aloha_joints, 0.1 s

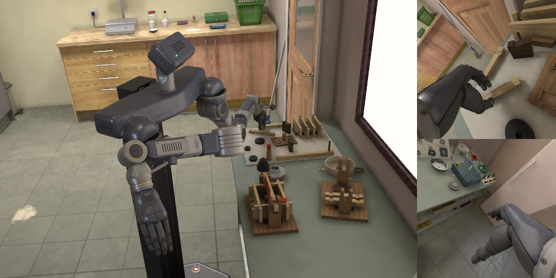R joints -11 106 65 121 -80 -96 -78, 322 -439 1151, 0 0 -100, 85 -53 0, 96, tips 15 -12 123, 21 106 124, 4 106 125, -13 107 122, -28 104 102. L joints 94 45 8 49 -5 -58 0, 7 815 838, 0 -1 -100, 18 -98 1, 24, tips 15 -27 124, 24 -66 125, 7 -66 125, -10 -40 66, -21 -39 59. Torso joints 609. Base. Camera 943 -1065 1908, -50 72 -48, 84 54 -7
[1.649, 0.791, 0.138, 0.859, -0.096, -1.004, -0.003, 0.25, 0.015, -0.027, 0.124, 0.024, -0.066, 0.125, 0.007, -0.066, 0.125, -0.010, -0.040, 0.066, -0.021, -0.039, 0.059, -0.193, 1.847, 1.134, 2.110, -1.391, -1.681, -1.363, 1.00, 0.015, -0.012, 0.123, 0.021, 0.106, 0.124, 0.004, 0.106, 0.125, -0.013, 0.107, 0.122, -0.028, 0.104, 0.102, 0.609, 0.000, 0.000, 0.000]

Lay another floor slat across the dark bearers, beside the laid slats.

[1.646, 0.776, 0.139, 0.849, -0.094, -0.968, 0.001, 0.34, 0.015, -0.023, 0.124, 0.024, -0.071, 0.125, 0.006, -0.071, 0.125, -0.010, -0.040, 0.066, -0.021, -0.039, 0.059, -0.193, 1.847, 1.134, 2.111, -1.391, -1.681, -1.363, 1.00, 0.015, -0.012, 0.123, 0.021, 0.106, 0.124, 0.004, 0.106, 0.125, -0.013, 0.107, 0.122, -0.028, 0.104, 0.102, 0.609, 0.000, 0.000, 0.000]
